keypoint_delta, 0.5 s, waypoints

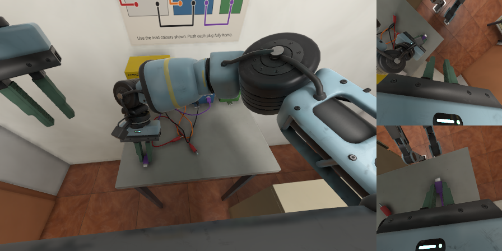R -138 408 187, 3 89 -46, -100 0 -5, 17. L -231 173 160, 10 99 -14, -81 0 -59, 22. Base. Head -5 52. Camera 424, 0 79 62, 100 0 0

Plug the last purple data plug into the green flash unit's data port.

R509443499512501511547501502 L500500500 B500500500
